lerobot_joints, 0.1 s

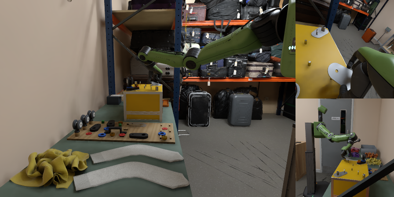R joints 44 59 43 -107 107, 344 -739 239, 6 -13 -99, -90 -44 0, 30, tips 14 17 107, 16 79 108, 6 45 62, -11 43 55. Torso joints 781. Base. Camera 672 399 391, -24 -95 -20, -97 25 0
{"j1.pos": 43.9, "j2.pos": 58.5, "j3.pos": 42.9, "j4.pos": -107.3, "j5.pos": 107.0, "grip.pos": 31, "thumb_x.pos": 13.9, "thumb_y.pos": 17.2, "thumb_z.pos": 107.2, "index_x.pos": 15.9, "index_y.pos": 78.5, "index_z.pos": 108.4, "middle_x.pos": 6.1, "middle_y.pos": 45.0, "middle_z.pos": 62.5, "ring_x.pos": -10.8, "ring_y.pos": 43.4, "ring_z.pos": 55.3, "t1.pos": 781.3, "forward.pos": 0.0, "left.pos": 0.0, "turn_left.pos": 0.0}

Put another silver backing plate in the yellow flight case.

{"j1.pos": 43.3, "j2.pos": 58.0, "j3.pos": 41.8, "j4.pos": -105.9, "j5.pos": 107.7, "grip.pos": 15, "thumb_x.pos": 14.9, "thumb_y.pos": 21.2, "thumb_z.pos": 105.2, "index_x.pos": 16.2, "index_y.pos": 72.8, "index_z.pos": 106.4, "middle_x.pos": 6.1, "middle_y.pos": 45.0, "middle_z.pos": 62.4, "ring_x.pos": -10.8, "ring_y.pos": 43.4, "ring_z.pos": 55.2, "t1.pos": 781.4, "forward.pos": 0.0, "left.pos": 0.0, "turn_left.pos": 0.0}
